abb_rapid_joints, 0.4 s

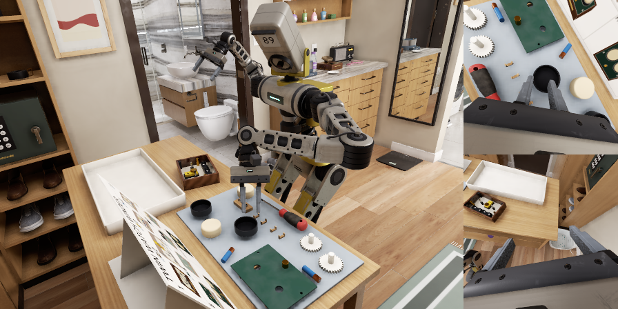R joints 92 117 -35 129 -64 87 -9, 266 -391 1155, 73 7 -67, 38 -86 33, 110. L joints 76 67 -76 118 -126 103 105, 441 375 900, 28 46 -84, 86 -51 1, 30. Torso joints 330. Base. Camera 751 995 1408, -36 -83 -43, -90 43 -8
T_ROB_R: MoveAbsJ [92.2,116.9,-35.0,129.1,-63.7,86.5,-9.0], vmax, fine, tool0;
T_ROB_R: g_MoveTo 110.0;
T_ROB_L: MoveAbsJ [76.3,66.7,-75.6,117.7,-125.5,103.4,104.8], vmax, fine, tool0;
T_ROB_L: g_MoveTo 29.7;
Set_torso [330.0];
Set_base [0.0,0.0,0.0];

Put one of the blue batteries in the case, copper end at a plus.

T_ROB_R: MoveAbsJ [92.2,116.8,-34.9,129.1,-63.7,86.6,-8.9], vmax, fine, tool0;
T_ROB_L: MoveAbsJ [74.3,75.9,-72.9,106.2,-123.6,101.3,104.2], vmax, fine, tool0;
T_ROB_L: g_MoveTo 25.7;
